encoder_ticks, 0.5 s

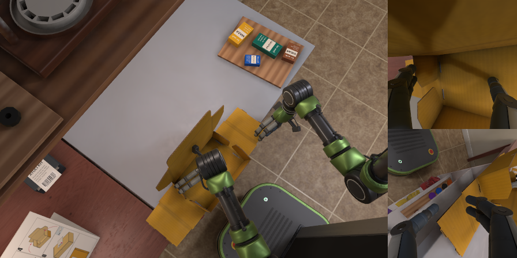R joints 25 -17 107 4 -96 -95, 340 -227 763, 17 68 -71, 30 66 69, 50, tips 0 -34 145, 12 33 147, -12 33 147. L joints -28 -1 101 12 -91 101, 451 66 801, 25 39 -89, -22 -87 -44, 126, tips 0 77 144, 12 -75 147, -12 -75 146. Torso joints 637. Base. Camera 330 244 1994, 18 -26 -95, -81 -59 0
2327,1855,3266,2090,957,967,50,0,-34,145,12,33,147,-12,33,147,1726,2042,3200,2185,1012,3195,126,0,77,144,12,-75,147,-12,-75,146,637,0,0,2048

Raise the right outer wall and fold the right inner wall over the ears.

2323,1858,3263,2090,956,971,51,0,-34,146,12,33,147,-12,33,147,1718,2043,3180,2161,1025,3202,119,0,73,146,12,-72,148,-12,-66,149,636,0,0,2048
